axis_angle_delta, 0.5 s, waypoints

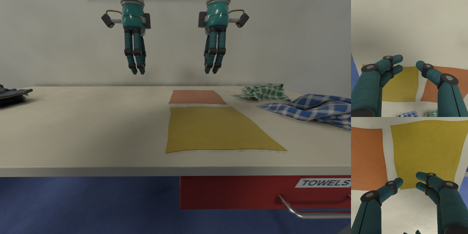R 590 -108 955, 0 1 -100, -100 -1 0, 25, tips 0 -21 146, 12 20 146, -12 20 147. L 591 111 953, 1 1 -100, 100 0 1, 25, tips 0 22 146, 12 -21 147, -12 -21 147. Base. Head 0 26. Camera 192 -1 975, 90 0 -44, 0 -100 0

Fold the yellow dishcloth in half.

right position: 0.0 0.1 0.0; gripper: 2.5; thumb: 0.0 0.0 0.0; index: 0.0 0.0 0.0; middle: 0.0 0.0 0.0
left position: 0.0 0.1 0.0; rotation: -0.98 0.08 0.18 0.1; gripper: 2.5; thumb: 0.0 0.0 0.0; index: 0.0 0.0 0.0; middle: 0.0 0.0 0.0
base: -0.3 -5.3 0.1
